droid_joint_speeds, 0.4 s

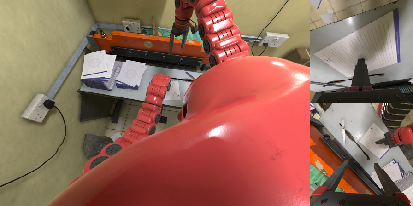R joints 92 35 -36 6 17 -39 -12, 539 -466 260, 0 0 -100, 0 100 0, 80. L joints -39 15 -14 15 -19 -29 -3, 469 -355 16, 22 -32 -92, 82 57 0, 0. Torso joints 728. Camera 134 -38 733, 36 -24 -90, -56 -83 0

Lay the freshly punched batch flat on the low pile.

[-0.01, 0.00, 0.01, 0.00, 0.00, 0.00, 0.00, 0.00, -0.11, -0.19, -0.15, 0.24, -0.42, -0.11, -0.33, 1.00, -0.001]
